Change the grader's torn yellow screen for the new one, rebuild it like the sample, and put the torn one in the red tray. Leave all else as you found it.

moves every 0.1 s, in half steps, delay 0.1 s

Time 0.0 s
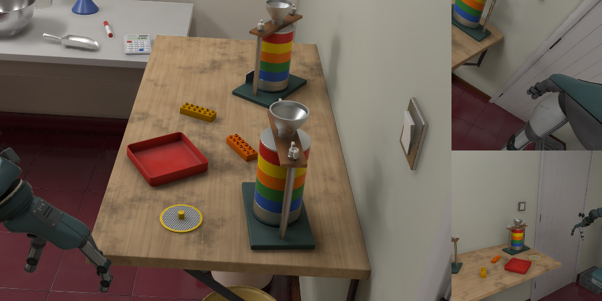C533 R450663409500600501598500481096t515488623i521606624m504606625e338583426

hold
R500496500
R500486500e500486500
R500472500e500470500
R500460500e500458500
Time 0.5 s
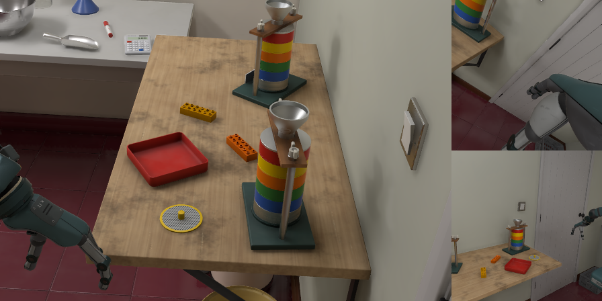C533 R450661409500600501598500481096t515488623i521606624m504606625e338582426

R500450500e497458501
R500446500e496458500
R500452500e497458501
R500458500e500458500
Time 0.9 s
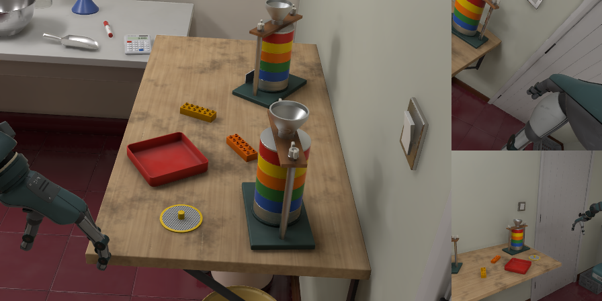C533 R450651409500600501598500481096t515488623i521606624m504606625e338574426

R500458500e500458500
R500458500e500458500
R500458500e500458500
R500460500e502458501
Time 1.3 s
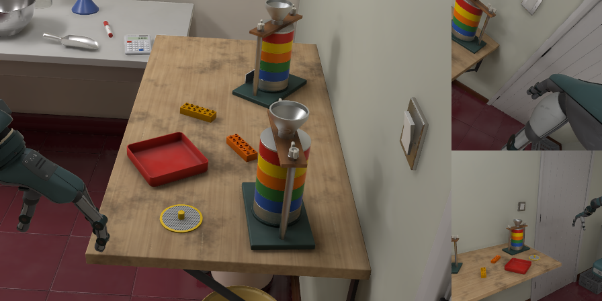C533 R450642409500600501598500481096t515488623i521606624m504606625e338565426

R500460500e500458500
R500460500e502458501
R500458500e500458500
R500462500e502458501
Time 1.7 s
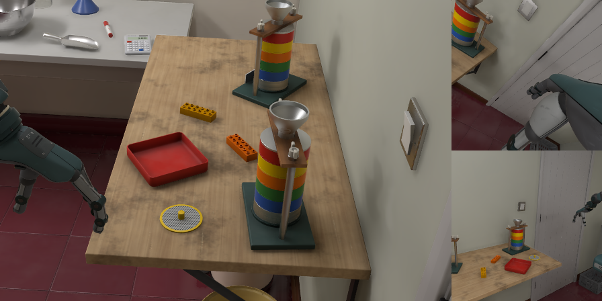C533 R450633409500600501598500481096t515488623i521606624m504606625e338556426

R500470500e504458500
Re504472500
R501496498
hold
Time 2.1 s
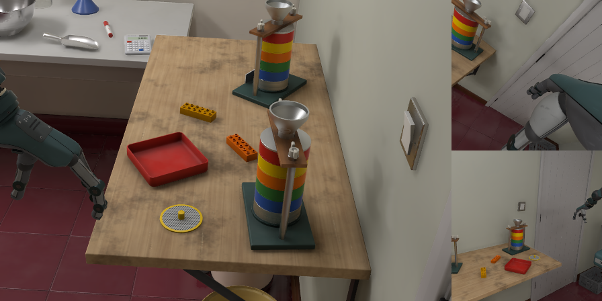C533 R450628409500600501598500481096t515488623i521606624m504606625e338548426

R500498500
hold
hold
B506500500
B520500500
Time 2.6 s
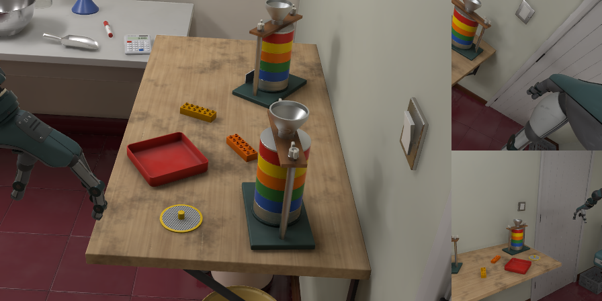C533 R450628409500600501598500481096t515488623i521606624m504606625e338548426

B536500500
B547500500
B551500500
B546500500
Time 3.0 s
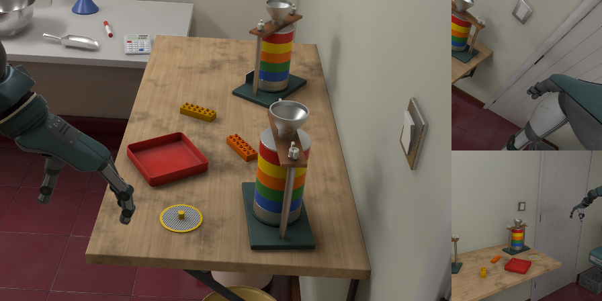C533 R463628407500600501598500481096t515488623i521606624m504606625e351548423

B534500500
B517500500
hold
hold
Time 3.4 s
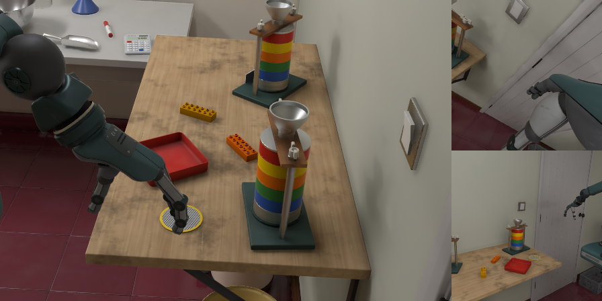C533 R478628404500600501598500481096t515488623i521606624m504606625e365548420

hold
hold
hold
hold
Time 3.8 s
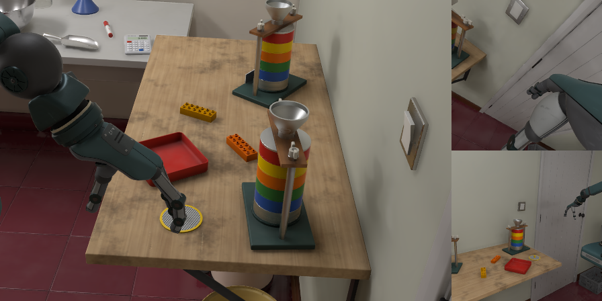C533 R477628404500600501598500481096t515488623i521606624m504606625e365548420

hold
hold
hold
Ri498500500m500487500
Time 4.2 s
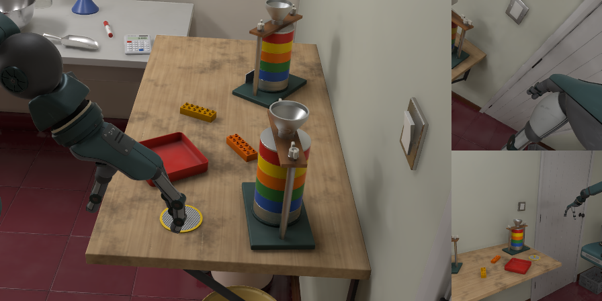C533 R477628404500600501598500481096t515488623i521606624m504606625e365548420

Ri496500500m500461491
Ri495500500m501444468
Rm502454454
Ri498500500m502477460
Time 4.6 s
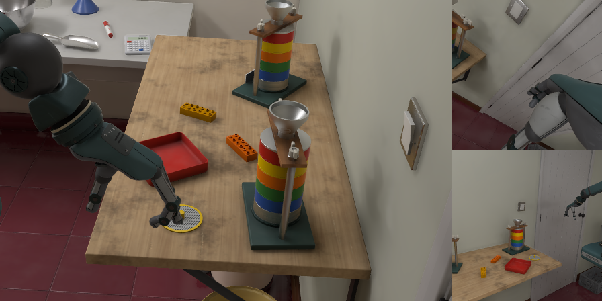C533 R477628404500600501598500481083t515488623i518606624m504566615e365548420

Rm501494479
hold
Rm500500498
R504498506500498500500t500504501i500496501
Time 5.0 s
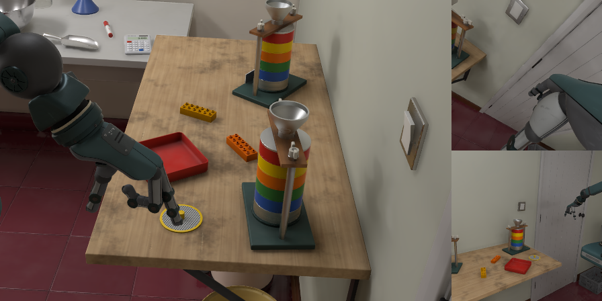C533 R477628404500600501598500481072t515488623i516605624m506544575e365548420

R513492521500494500500
R527484539500488500500t500505501i500496501
R541478562500480500500
R552478580500476500500
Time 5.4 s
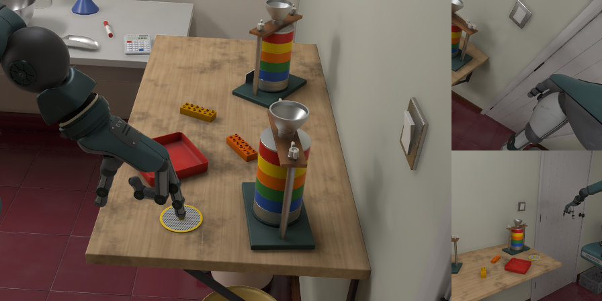C533 R480626408500600501599500486066t515492624i516601625m506544574e367548419

R558480591500476500500
R559486593500476500500
R560492596500478500500
R561498599501478498500
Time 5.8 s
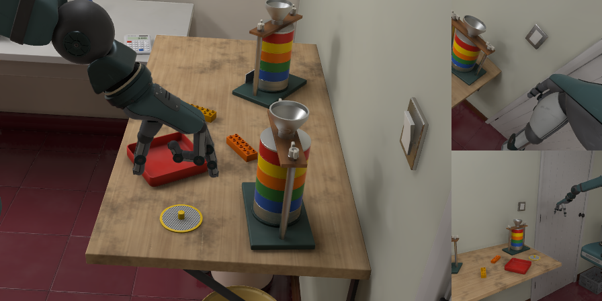C533 R491622424500600500600500503063t515494624i516600625m506544574e377547417

R561502599501480498500
R559506598501482498500
R559506598501482498500
R559504598501482498500
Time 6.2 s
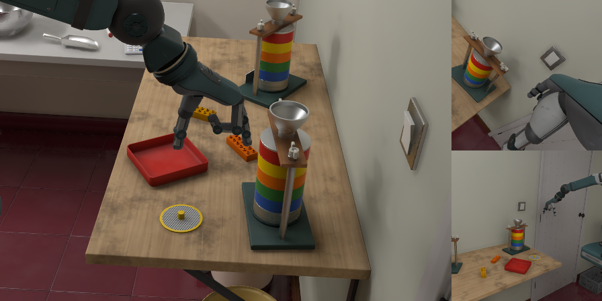C533 R504623443500600500598500518063t515494624i516600625m506544574e392547419

R559502598500484500500
R560502596500486500500
R560500596501486498500
R560500596501488498500
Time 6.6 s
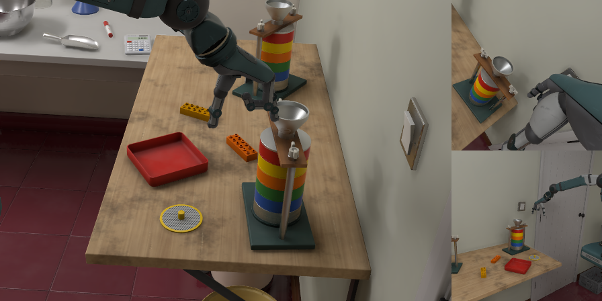C533 R517623463499600500596501529063t515494624i516600625m506544574e408551425

R558500595501488498500
R557500593501490498500
R557500588501490498500
R547502575501492498500
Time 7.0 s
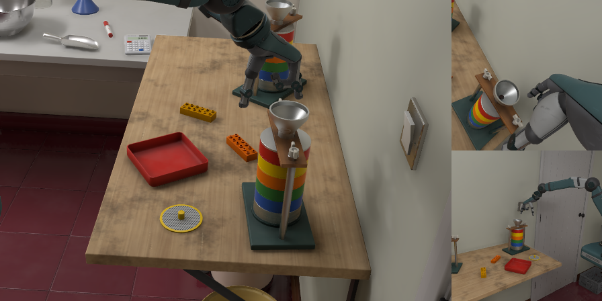C533 R530623482499600500593501538063t515494624i516600625m506544574e423560434

R532510554501494498500
R516514528
R506508511
hold
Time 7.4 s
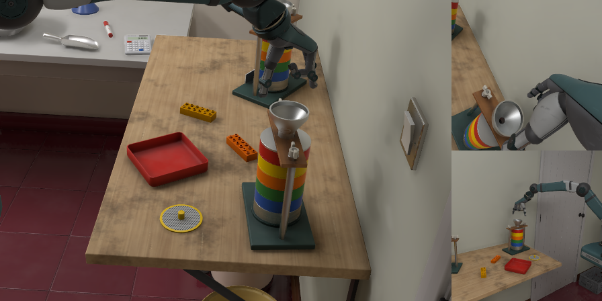C533 R537625493499600500591501542063t515494624i516600625m506544574e432568441

hold
hold
R504516502
R505534504
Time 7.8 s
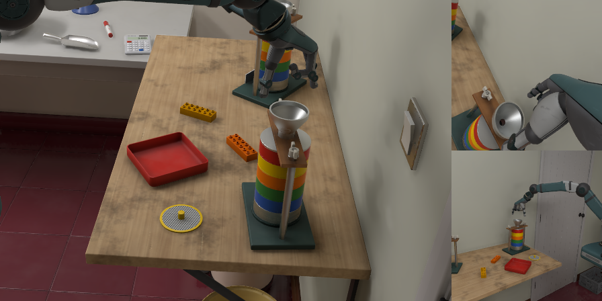C533 R538625494500600500591500542063t515494624i516600625m506544574e433568441

R507548505
R506546502
R502540501
R500532500t500506500i500493500
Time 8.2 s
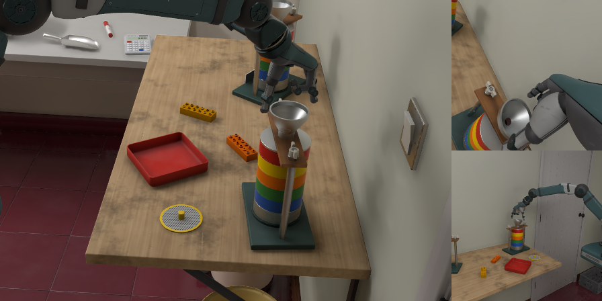C533 R539634494500600500591500542063t515494624i516600625m506544574e435570442

R500520500t500511498i499487496
Rt500512495i500488494
R498502499t500508496i499495498
Rt500506502i500495503m500500498
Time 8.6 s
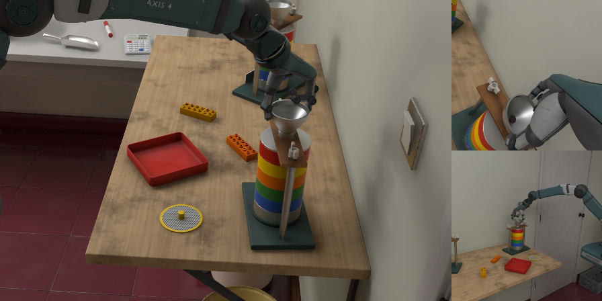C533 R539638495500600500591500542048t515504621i515589621m506544574e435571442

R500500500t500507504i501489504m500500497
Rt500508503i501487502m500500497
Rt500511501i501489499m500500497
Rm500500497
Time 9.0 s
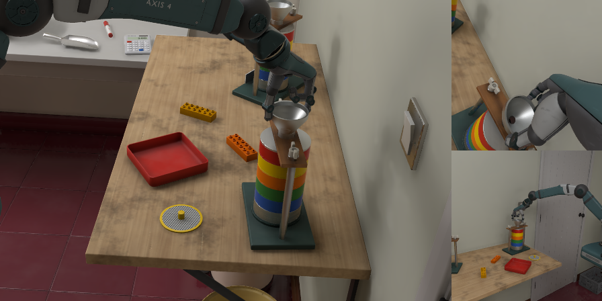C533 R539638495500600500591500542047t515504624i515588625m506544571e435570442

Rm500500497
Rt501512500m500500497
hold
Rm500500497
hold
R500494500m500500497
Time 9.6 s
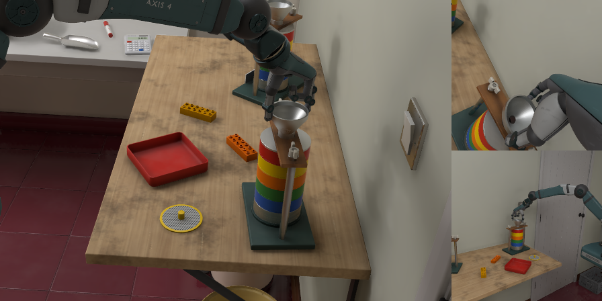C533 R539638494500600500591500542047t515504624i515588624m506544567e435570442

R500482500
R500468500
R498458499m500501499
R483458504500498500500
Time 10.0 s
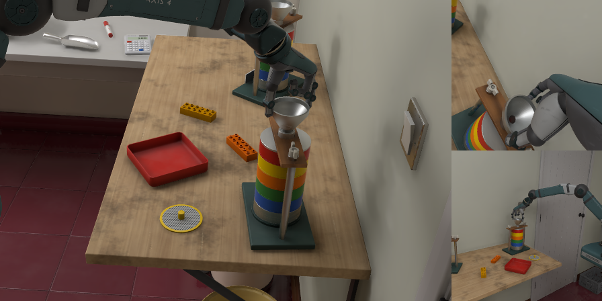C533 R539635494500600500591500542047t515504624i515588624m506544564e435570442

R461468510500494500500
R439484522500492500500
R424506538500488500500
R422524559500484500500
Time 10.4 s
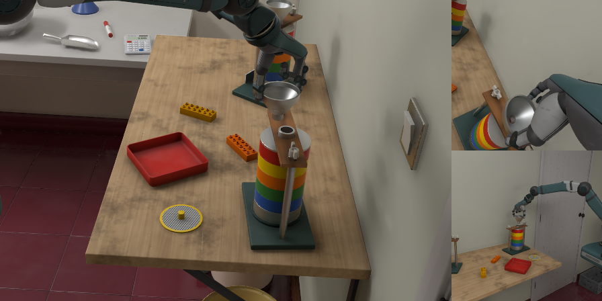C533 R532628497500600500589500545047t515504624i515588624m506545563e429565441

R431536573500484500500
R447546582499484502500
R457552588499484502500
R464556589500484500500
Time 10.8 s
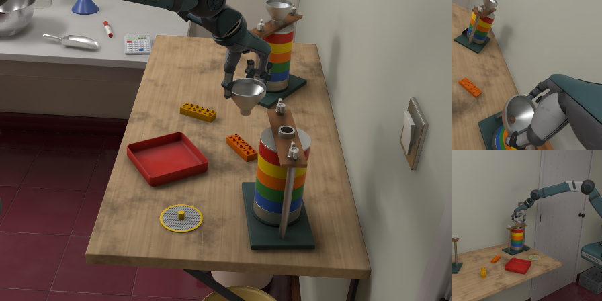C533 R518635511500600500584500555047t515504624i515588624m506545563e424563445

R465556590500486500500
R468558588500486500500
R470558589500486500500
R470560589503486499500
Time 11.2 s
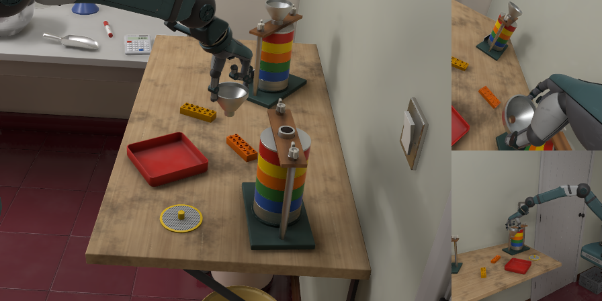C533 R511647529500600499577501564047t515504624i515588624m506545563e426569454

R470560589503488499500
R471560587500488500500
R471562586500488500500
R471564586501488498500
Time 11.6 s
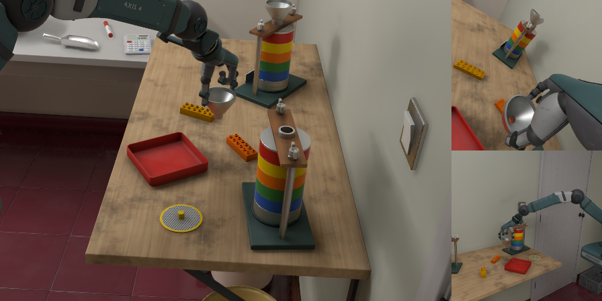C533 R506660547500600500571501571047t515504624i515588624m506545563e429580465

R472564584503488499500
R474566578500490500500
R477572571500492500500
R483570551503494499500
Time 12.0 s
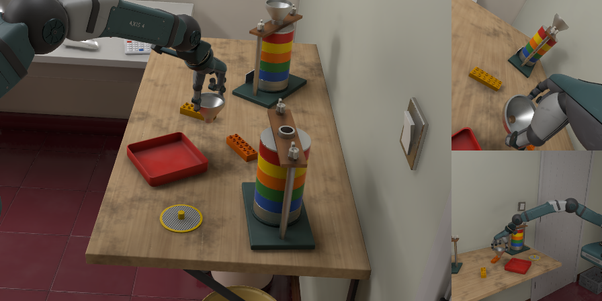C533 R500674565500600499564501577047t515504624i515588624m506545563e431594476

R492562525
R497544507
R497530501
R497518501
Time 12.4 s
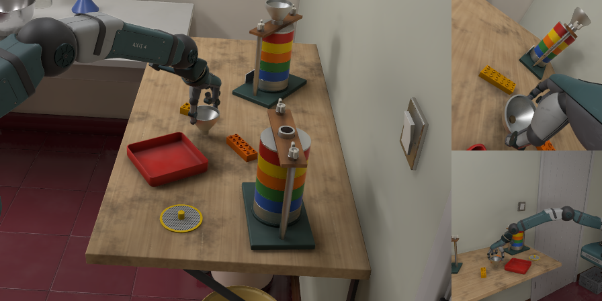C533 R499687572500600500562500578047t515504624i515588624m506545563e432605481

hold
R501502498
hold
hold
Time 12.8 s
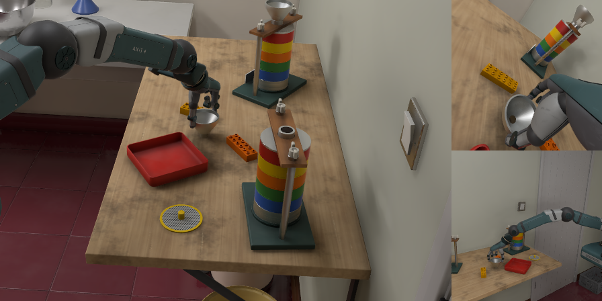C533 R498689572500600501562500578047t515504624i515588624m506545563e432606481

Rt500505500i500495500
Rt499500500i500500501
Rt500498500i500502502
Rt500496500i500504502
Rt501490500i500510501m500499503
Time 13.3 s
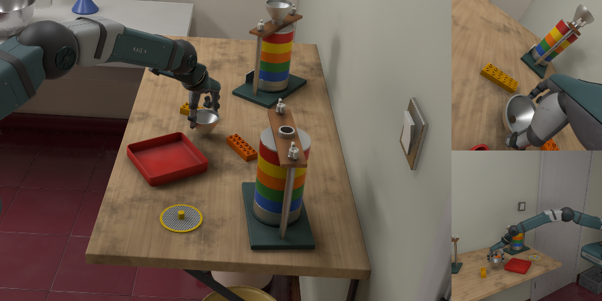C533 R498689572500600500562500578050t515503624i515590624m506545563e432607481

Rt500491500m500499506
Rm500500506
Rm500500506
R500490500m500500505
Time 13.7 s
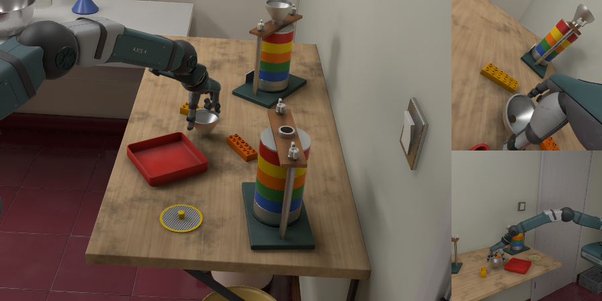C533 R498689572500600500562500578064t515493624i515600625m506544568e432607481

R500472500
R502452494m500500502
R509438484500502500500
R521432465500506500500t500506500i500495500m500500501
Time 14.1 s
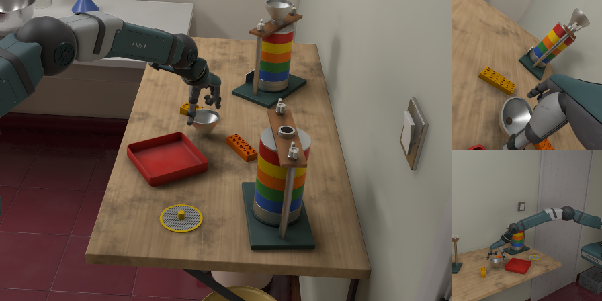C533 R499684571500600500562500578064t515493624i515600625m506544573e431604480

R536434443500508500500
R544436429498512499500t500505500i500496500
R547438427499512502500t500505500i500496500
R548440425499514502500t500505500i500496500
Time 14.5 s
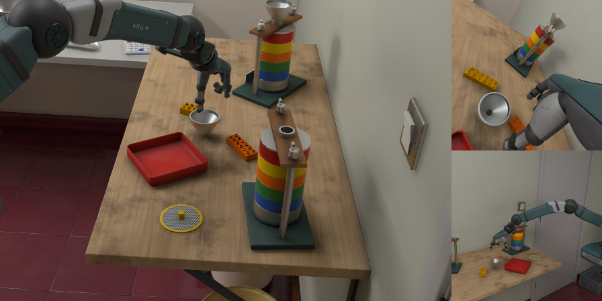C533 R505670561500600500567499575056t515499624i515595626m506544574e432592474

R549442423500514500500t500502500i500499500
R549442423500512500500t500506500i500495500m500500499
R549440423498512499500t500503500i500498500m500499500
R550442421497514501500t500507500i500494500m500500499
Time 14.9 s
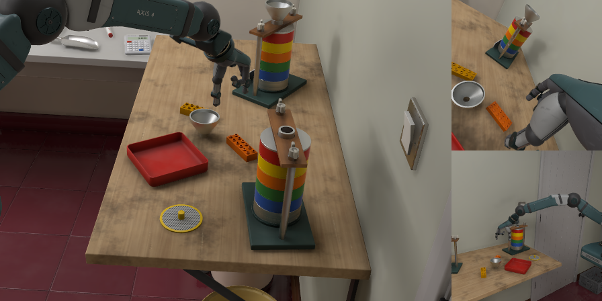C533 R514658546500600501574499568050t515503624i515591626m506544574e433583465

R550444421499514502500t500498500i500501500m500500501
R552446420500514500500
R552448420500514500500
R547456418500514500500
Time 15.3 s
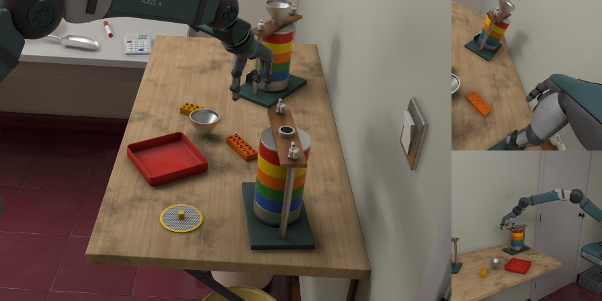C533 R525646529500600500580500560047t516505624i515589626m506544574e434578457

R539468416500514500500
R528486427500512500500
R517506449500508500500
R509514473
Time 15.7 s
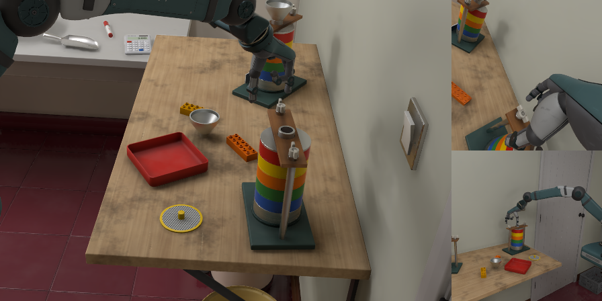C533 R532639513500600500586500552048t515503624i515590626m506544574e435574450

R505510489
hold
hold
hold
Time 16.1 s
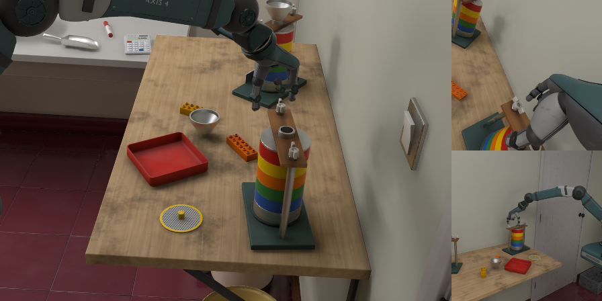C533 R533641510500600500586500550048t515503624i515590626m506544574e435573448

R498512499
R498524499500500500500
R500528500
R498522504
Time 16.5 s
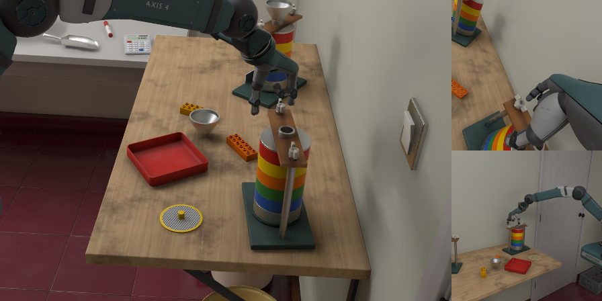C533 R533644510500600500586500550049t515503624i515590626m506544574e435573448

R494512508500498500500
R489504515500496500500
R479500519500496500500
R467500517500496500500
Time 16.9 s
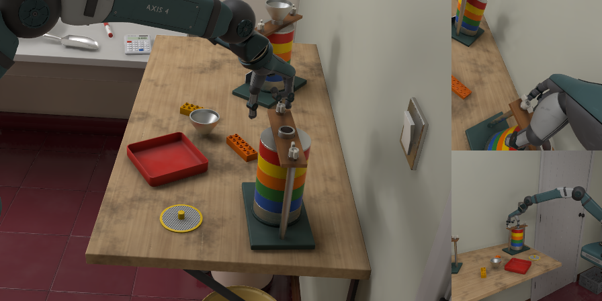C533 R532647512500600500586500552049t515503624i515590626m506544574e435574449

R461498501500496500500
R459498483
R472498469500502500500
R488498461500506500500i501494500
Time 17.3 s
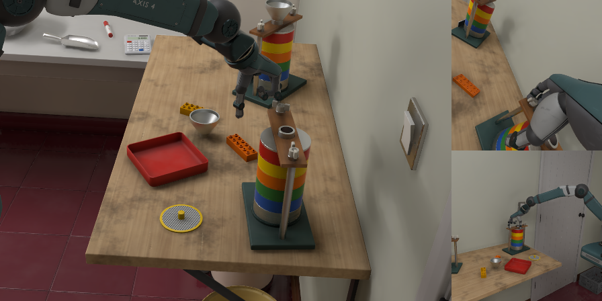C533 R525647511500600500585500553051t515503624i515595625m506544574e431569448

R511498461499506502500
R533500468499506502500i499494500
R545500486500506500500i498496500
R545500506i497500500
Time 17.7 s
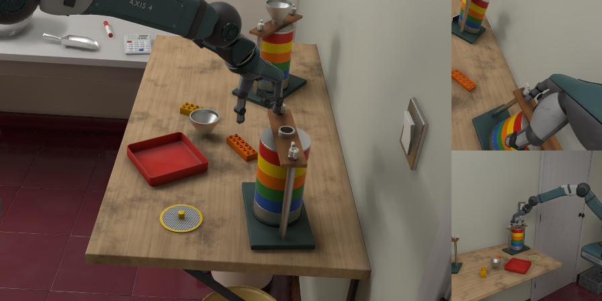C533 R527646505500600500587500550047t515503624i517586625m506544574e430568445

R535502525500500500500
R522502537500496500500i498506500
R497502540500494500500i500507500
R476500533500494500500i501507500
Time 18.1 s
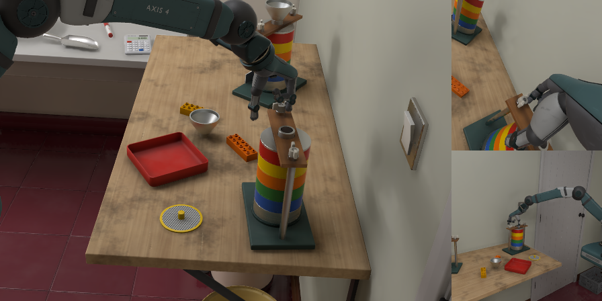C533 R533646510500600500586500551047t515503624i513586626m506544574e435573448

R461500516500494500500
R455498499i502502500
R461498480500500500500
R475498466500502500500i502496501
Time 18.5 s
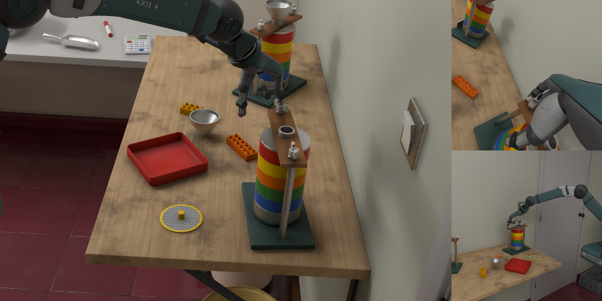C533 R526646512500600500585500553052t515503624i514596625m506544574e432571449

R497500460499506502500i502494501
R518498462499508502500i500492501
R537500472i499493500
R548500489500504500500i498495500
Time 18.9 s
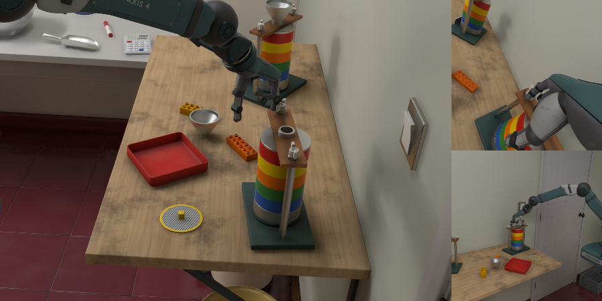C533 R525646506500600500586500550049t515503624i518590626m506544574e429567446

R546500510
R534502527500500500500i497505499
R514504540500496500500i498508499
R491502542500494500500i498508499
